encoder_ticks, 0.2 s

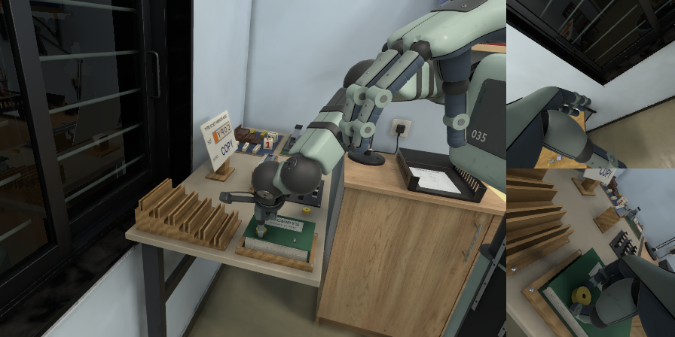R joints 96 -21 18 53 72 -46 80, 511 -142 887, 0 0 -100, -30 -95 0, 12, tips 12 22 104, 13 57 105, 6 38 53, -8 36 47. L joints 155 44 56 108 70 -14 -30, 493 242 1245, 0 0 -100, -100 0 0, 81, tips 13 10 103, 18 -89 104, 3 -89 105, -11 -90 102. Torso joints 805. Base. Camera 661 472 1315, -17 -90 -40, -99 15 8
3141,1806,2248,2655,2862,1521,2961,12,12,22,104,13,57,105,6,38,53,-8,36,47,3807,2553,2679,3277,2848,1890,1708,81,13,10,103,18,-89,104,3,-89,105,-11,-90,102,805,0,0,2048

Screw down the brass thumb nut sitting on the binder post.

3239,1860,2337,2908,2775,1780,2907,19,13,16,104,13,62,105,6,37,55,-8,35,49,3807,2554,2679,3278,2849,1890,1708,81,13,10,103,18,-89,104,3,-89,105,-11,-90,102,805,0,0,2048
